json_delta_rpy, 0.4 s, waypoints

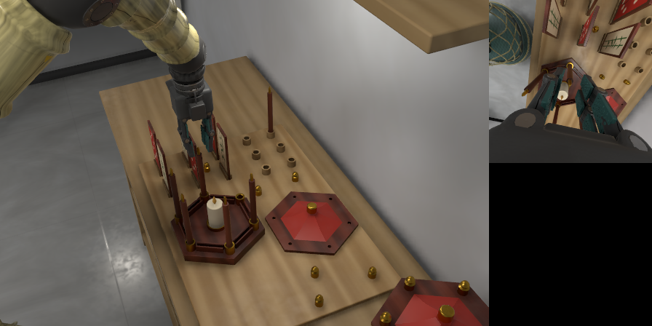R 717 -100 218, 0 -1 -100, 97 -24 0, 32. Base. Camera 274 -974 974, 41 64 -65, 81 -58 -5

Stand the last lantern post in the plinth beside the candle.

{"arm": {"position": {"x": 46.8, "y": 19.1, "z": 63.3}, "rotation": {"roll": 0.0, "pitch": 0.1, "yaw": -0.2}, "grip": 0.32}, "base": {"forward": 0.3, "left": 0.0, "turn_left": 0.0}}
